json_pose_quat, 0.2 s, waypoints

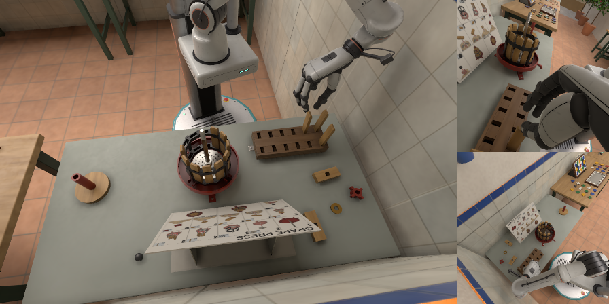R 521 216 204, 23 -10 -97, -36 -93 1, 19, tips 22 47 176, 35 87 179, 9 87 178, -14 57 93, -30 56 84. Base. Camera 883 -268 806, -44 19 -88, 40 92 0
{"arm": {"position": [0.521, 0.216, 0.204], "rotation": [0.029, 0.975, -0.183, 0.126], "gripper": 0.019, "thumb": [0.022, 0.047, 0.176], "index": [0.035, 0.087, 0.179], "middle": [0.009, 0.087, 0.178], "ring": [-0.014, 0.057, 0.093], "little": [-0.030, 0.056, 0.084]}, "base": [0.000, 0.000, 0.000]}

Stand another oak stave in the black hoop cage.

{"arm": {"position": [0.528, 0.238, 0.189], "rotation": [0.022, 0.981, -0.144, 0.126], "gripper": 0.026, "thumb": [0.022, 0.043, 0.176], "index": [0.034, 0.090, 0.179], "middle": [0.009, 0.089, 0.178], "ring": [-0.015, 0.057, 0.094], "little": [-0.030, 0.055, 0.085]}}
